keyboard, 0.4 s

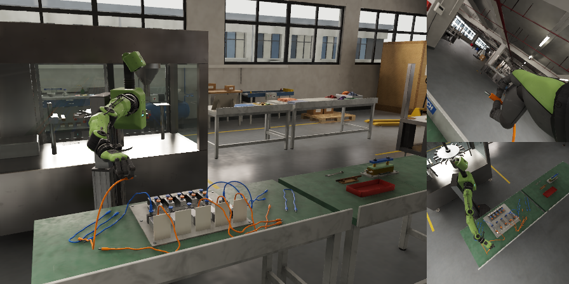R -309 442 1171, 33 87 -38, 62 -50 -60, 0, tips 21 36 105, 22 56 107, 6 46 63, -10 44 56. Base. Camera 1629, 0 24 97, 100 -1 0

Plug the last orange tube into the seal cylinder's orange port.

> d8 r43 s18 k3 e5 l7 x1
